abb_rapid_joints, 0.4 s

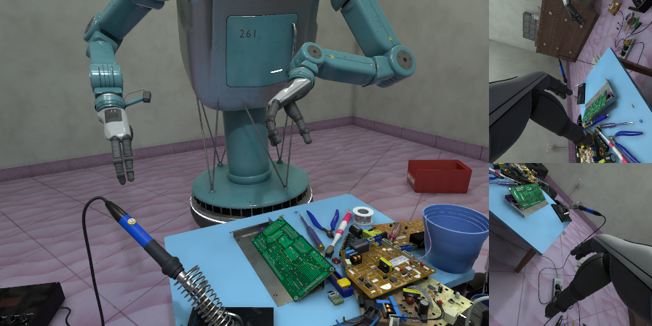R joints -43 32 27 134 33 -32 9, 314 -389 141, 0 0 -100, 100 0 0, 96, tips 15 -12 123, 21 106 124, 4 106 125. L joints 51 26 -83 128 -13 -64 15, 434 -34 184, 51 -2 -86, -29 94 -19, 84, tips 15 1 126, 21 -97 126, 4 -99 125. Torso joints 8. Camera 1006 -322 359, -90 27 -33, 32 95 -7
T_ROB_R: MoveAbsJ [-43.4,31.5,27.3,134.4,32.7,-32.5,9.2], vmax, fine, tool0;
T_ROB_R: g_MoveTo 96.0;
T_ROB_R: Set_thumb [15.0,-12.0,123.1];
T_ROB_R: Set_index [21.2,105.6,124.3];
T_ROB_R: Set_middle [4.0,106.3,125.3];
T_ROB_L: MoveAbsJ [51.5,26.4,-83.4,127.9,-13.3,-64.0,14.8], vmax, fine, tool0;
T_ROB_L: g_MoveTo 84.1;
T_ROB_L: Set_thumb [15.3,1.3,125.7];
T_ROB_L: Set_index [21.0,-96.6,126.4];
T_ROB_L: Set_middle [4.2,-99.1,125.4];
Set_torso [8.5];

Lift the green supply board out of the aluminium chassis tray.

T_ROB_L: MoveAbsJ [59.1,34.1,-91.7,122.4,-18.8,-38.3,1.3], vmax, fine, tool0;
T_ROB_L: g_MoveTo 76.1;
T_ROB_L: Set_thumb [15.3,-1.5,124.1];
T_ROB_L: Set_index [21.0,-91.2,125.7];
T_ROB_L: Set_middle [4.2,-92.0,125.3];
